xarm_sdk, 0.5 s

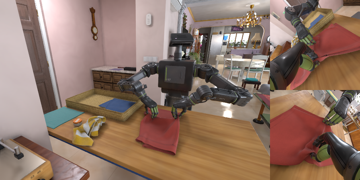R 440 -72 850, -1 0 -100, 4 100 0, 31, tips 15 24 124, 21 69 126, 4 70 125, -13 69 121, -27 72 109. L 440 97 883, 0 -15 -99, -1 99 -15, 0, tips 17 -31 123, 21 -46 124, 5 -46 125, -12 -47 122, -28 -49 110. Base. Camera 1220 215 1295, -84 -44 -31, -46 89 -1
right.set_servo_cartesian([439.9, -71.9, 849.8, -180.0, -0.5, 177.6])
right.set_gripper_position(270)
right.move_thumb(14.9, 24.0, 124.2)
right.move_index(20.8, 69.2, 125.7)
right.move_middle(4.2, 69.8, 125.4)
right.move_ring(-12.8, 69.4, 121.2)
right.move_little(-27.4, 71.9, 109.0)
left.set_servo_cartesian([439.6, 97.4, 882.7, -171.3, -0.4, -179.3])
left.set_gripper_position(0)
left.move_thumb(16.5, -31.4, 123.4)
left.move_index(21.5, -46.2, 124.2)
left.move_middle(4.6, -45.6, 124.7)
left.move_ring(-12.3, -47.4, 121.8)
left.move_little(-27.6, -48.8, 109.6)
base.move(0.0, 0.0, 0.0)

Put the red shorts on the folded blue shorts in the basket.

right.set_servo_cartesian([440.7, -81.8, 876.9, -179.8, -0.1, 166.2])
right.set_gripper_position(264)
right.move_thumb(14.7, 23.5, 124.8)
right.move_index(20.7, 69.1, 125.7)
right.move_middle(4.2, 68.9, 125.4)
right.move_ring(-12.8, 69.5, 121.2)
right.move_little(-27.3, 72.0, 109.0)
left.set_servo_cartesian([439.6, 97.6, 882.9, -171.3, -0.3, -179.2])
left.move_thumb(18.5, -58.3, 112.2)
left.move_index(19.2, -31.4, 116.6)
left.move_middle(5.0, -38.2, 120.4)
left.move_ring(-12.2, -47.5, 121.7)
left.move_little(-27.8, -49.2, 109.5)
